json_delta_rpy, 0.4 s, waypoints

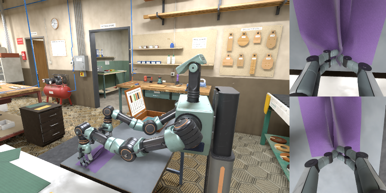R 635 -53 856, 7 14 -99, 98 -19 4, 0, tips 0 -8 144, 12 5 145, -12 5 145. L 665 149 814, 2 -1 -100, -98 19 -2, 0, tips 0 7 142, 12 -6 144, -12 -5 144. Base. Camera 79 882 1458, 26 -93 -24, -96 -27 0

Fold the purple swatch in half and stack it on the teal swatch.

{"right": {"position": {"x": 0.6, "y": -0.1, "z": -0.5}, "rotation": {"roll": 0.0, "pitch": 0.1, "yaw": 0.0}, "thumb": {"thumb_x": 0.0, "thumb_y": 8.4, "thumb_z": -3.9}, "index": {"index_x": 0.0, "index_y": -6.4, "index_z": -2.9}, "middle": {"middle_x": 0.0, "middle_y": -6.7, "middle_z": -3.0}}, "left": {"position": {"x": -0.8, "y": -0.3, "z": -2.4}, "rotation": {"roll": -0.1, "pitch": 0.4, "yaw": -0.1}, "thumb": {"thumb_x": 0.0, "thumb_y": -6.2, "thumb_z": -1.0}, "index": {"index_x": 0.0, "index_y": 5.9, "index_z": -1.4}, "middle": {"middle_x": 0.0, "middle_y": 6.4, "middle_z": -1.5}}, "base": {"forward": -0.2, "left": 0.0, "turn_left": 0.0}}
